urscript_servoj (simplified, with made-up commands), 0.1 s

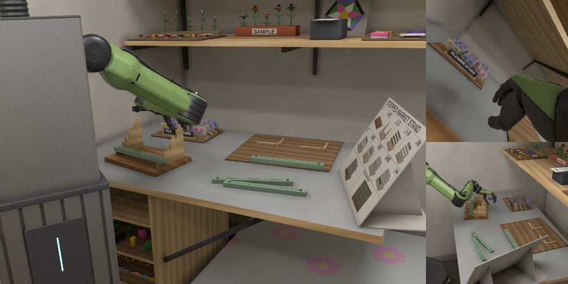R joints -8 57 108 -89 71, 406 -554 112, -5 -37 -93, 49 -82 30, 31, tips 15 24 124, 23 70 125, 7 70 126, -10 40 66. Torso joints 697. Base. Camera -1094 55 559, 85 -43 -30, -46 -89 -3
servoj([-0.1447, 0.9902, 1.8933, -1.5594, 1.2445])
rq_move(172)
set_thumb([0.015, 0.024, 0.124])
set_index([0.023, 0.070, 0.125])
set_middle([0.007, 0.070, 0.126])
set_ring([-0.010, 0.040, 0.066])
set_torso([0.697])
set_base([0.000, 0.000, 0.0000])

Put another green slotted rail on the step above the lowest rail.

servoj([-0.2017, 1.0957, 1.7404, -1.3722, 1.2507])
